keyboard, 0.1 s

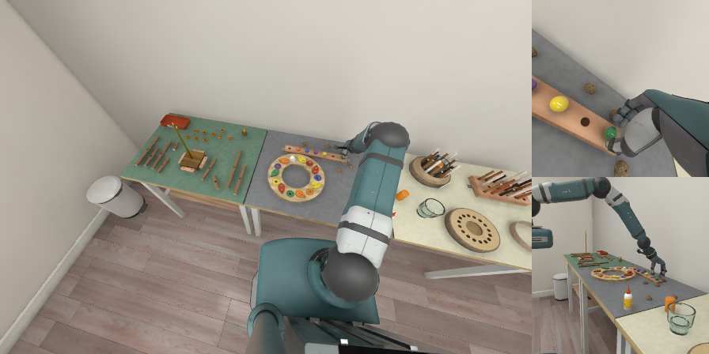R 449 829 668, 0 100 0, 41 0 91, 30, tips 15 24 124, 24 69 126, 6 69 125. Base. Camera 873, 0 85 53, 100 0 0

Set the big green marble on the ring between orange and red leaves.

> f4 x8 thumb 0 1 0 index 0 -2 0 middle 0 -2 0
